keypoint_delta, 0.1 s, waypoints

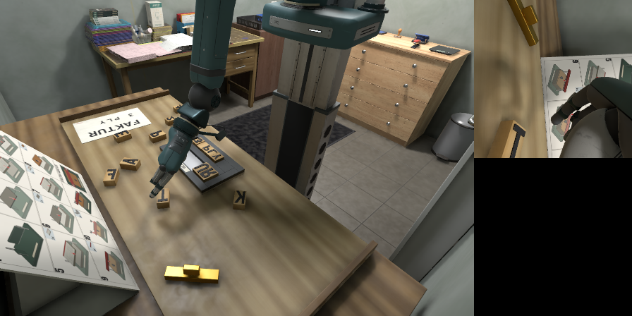R -170 456 472, -48 88 -1, -16 -10 -98, 45, tips 15 5 125, 15 87 126, 7 43 74. Camera 534, 3 62 79, 100 -4 0

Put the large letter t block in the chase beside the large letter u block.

R508507499479488507490494497t500500500i500501500m500500500
